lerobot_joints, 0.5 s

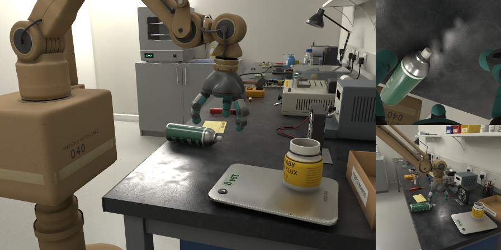R joints 5 46 133 0 95 87, 617 -50 93, -8 0 -100, -2 -100 0, 104, tips 0 -62 120, 54 31 120, -54 31 120. Torso joints 172. Camera 778 -819 309, -30 91 -29, 95 30 -2
{"j1.pos": 4.7, "j2.pos": 46.0, "j3.pos": 133.2, "j4.pos": -0.4, "j5.pos": 94.7, "j6.pos": 86.6, "grip.pos": 78, "thumb_x.pos": 0.0, "thumb_y.pos": -62.4, "thumb_z.pos": 119.8, "index_x.pos": 53.6, "index_y.pos": 30.9, "index_z.pos": 119.6, "middle_x.pos": -54.0, "middle_y.pos": 31.2, "middle_z.pos": 119.7, "t1.pos": 172.3}

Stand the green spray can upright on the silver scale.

{"j1.pos": 3.7, "j2.pos": 37.9, "j3.pos": 141.2, "j4.pos": 0.2, "j5.pos": 94.6, "j6.pos": 94.5, "grip.pos": 79, "thumb_x.pos": 0.0, "thumb_y.pos": -62.8, "thumb_z.pos": 119.7, "index_x.pos": 53.7, "index_y.pos": 31.4, "index_z.pos": 119.5, "middle_x.pos": -54.0, "middle_y.pos": 31.4, "middle_z.pos": 119.5, "t1.pos": 172.3}
